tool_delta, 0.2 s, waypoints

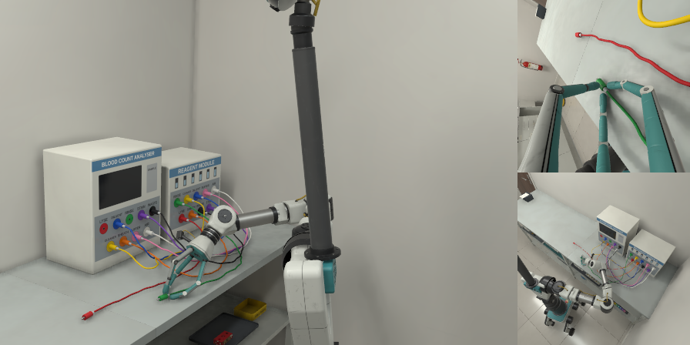R -226 745 1528, -49 61 -62, 38 79 48, 17, tips 0 -16 200, 13 7 200, -14 7 199. Base. Camera 1660, 1 23 97, 100 -6 0

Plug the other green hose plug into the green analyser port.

R500502501500500500492t500505500i495498500m505499500 B500500500
